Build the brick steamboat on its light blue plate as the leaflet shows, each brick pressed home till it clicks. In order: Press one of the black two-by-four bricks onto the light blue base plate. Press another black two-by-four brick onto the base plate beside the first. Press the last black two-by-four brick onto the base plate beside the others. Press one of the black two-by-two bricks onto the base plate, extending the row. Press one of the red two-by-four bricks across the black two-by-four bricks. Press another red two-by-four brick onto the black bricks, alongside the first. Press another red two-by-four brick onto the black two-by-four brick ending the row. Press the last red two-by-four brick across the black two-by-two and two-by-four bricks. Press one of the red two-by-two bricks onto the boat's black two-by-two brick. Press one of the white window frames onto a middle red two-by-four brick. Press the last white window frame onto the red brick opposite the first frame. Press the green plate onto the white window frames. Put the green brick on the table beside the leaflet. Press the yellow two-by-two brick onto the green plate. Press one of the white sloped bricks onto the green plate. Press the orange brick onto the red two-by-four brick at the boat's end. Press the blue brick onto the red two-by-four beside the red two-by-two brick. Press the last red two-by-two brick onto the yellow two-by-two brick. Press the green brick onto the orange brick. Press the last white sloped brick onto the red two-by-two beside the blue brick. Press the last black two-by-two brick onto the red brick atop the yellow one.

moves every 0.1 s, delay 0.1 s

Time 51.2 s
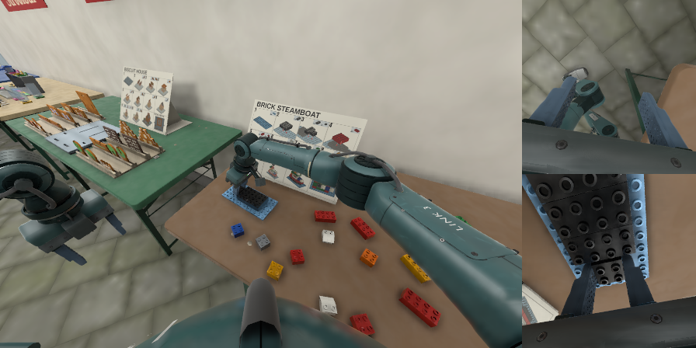C540 R478615366480597515441500419031e546552310 L408595302500600500553500585073e364538240 E500540

hold
hold
R500499500
hold
R500500500
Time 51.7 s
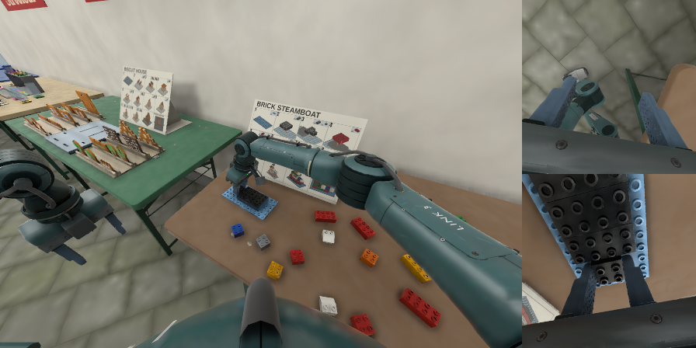C540 R478615366481597514441500420031e546552310 L408594302500600500553500585073e364538240 E500540

R500501501
R500503501
R500504500
R500507499
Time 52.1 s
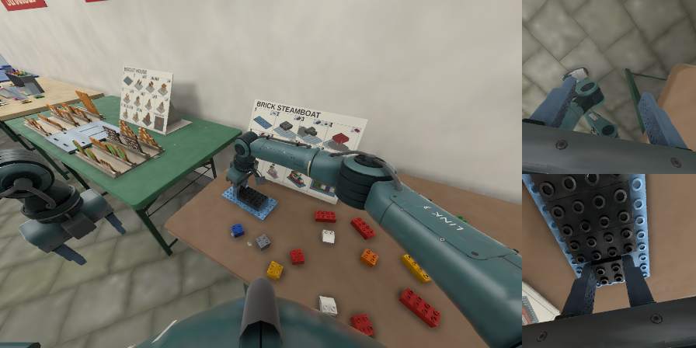C540 R478615366481597514441500420031e546552310 L408594302500600500553500585073e364538240 E500540

R500509500
R500510500
hold
hold
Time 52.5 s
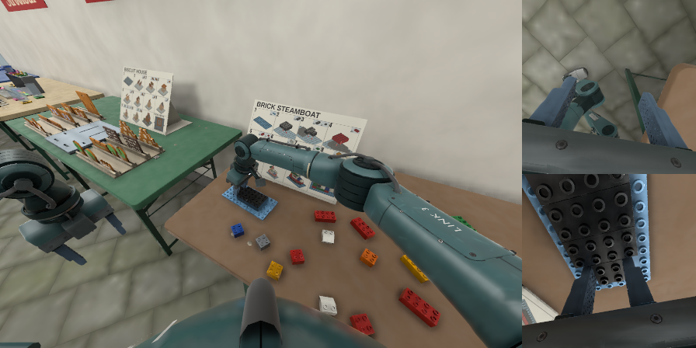C540 R478616366480597515441500420031e545553310 L408594302500600500553500585073e363538241 E500540

R500509499
R500510499
hold
R500511500
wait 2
R500512499
hold
R500507499
R500502499499500499510
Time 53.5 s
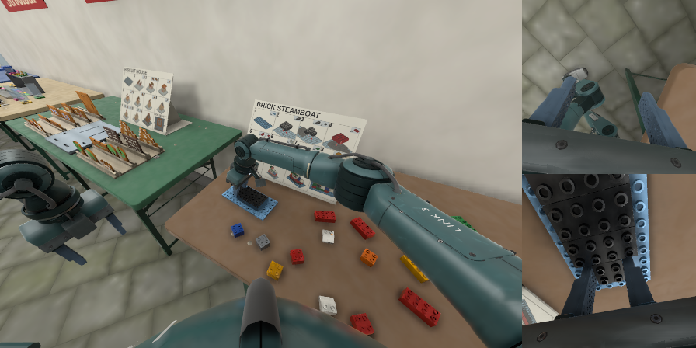C540 R478616366480597515441500420031e545553310 L408594302500600500553500585073e363538241 E500540

R500501499
hold
hold
hold
hold
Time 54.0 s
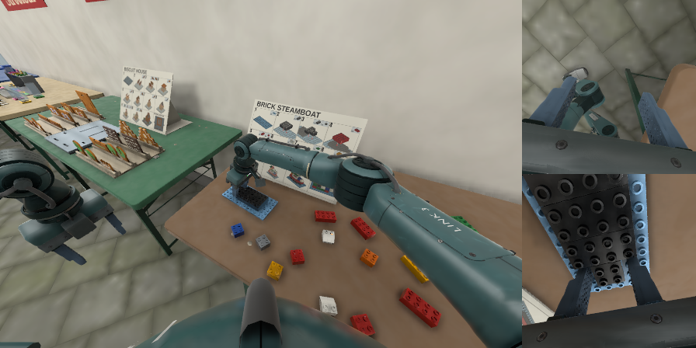C540 R478617366481597514441500420041e545553309 L408594302500600500553500585073e364538240 E500540

R501487500e504490502
R504473499500500500512
R519466496
R536468492
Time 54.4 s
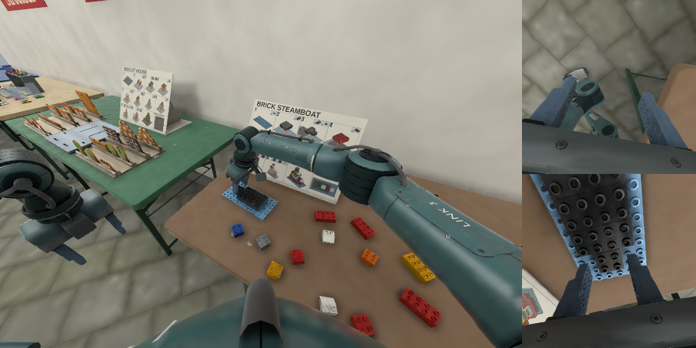C540 R479609365481597514441500419047e547549310 L408594302500600500553500585073e364538240 E500540

R552478489
R559492487499500498500e558493495
R562499486497500497500e555495490
R564499485497500497500e552495487
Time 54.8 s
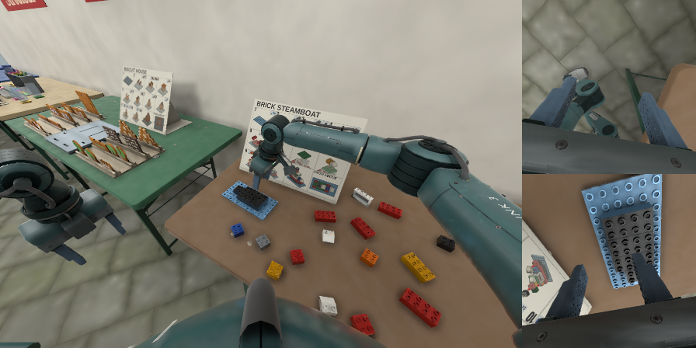C540 R501601360483598514441501420053e570544310 L408594302500600500553500585073e363537240 E500540

R563499485497501497500e551496482
R563499485497501496500e546496480
R564499485497500496500e544496477
R564498485497500496500
